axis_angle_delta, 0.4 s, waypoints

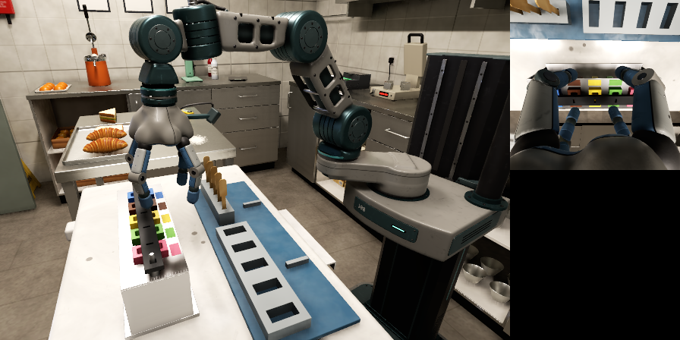R 649 -113 1026, 6 1 -100, 80 60 5, 87, tips 0 -54 161, 60 0 162, 0 52 161, -57 0 161. Base. Camera 776 420 1297, -48 -77 -41, -85 53 0

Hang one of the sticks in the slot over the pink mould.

position: 0.0 0.0 0.0; gripper: 16.0; thumb: 0.0 -4.0 -0.4; index: 6.2 0.0 -2.1; middle: 0.0 4.1 -0.4; ring: -6.2 0.0 -2.0
base: 0.0 0.0 0.0
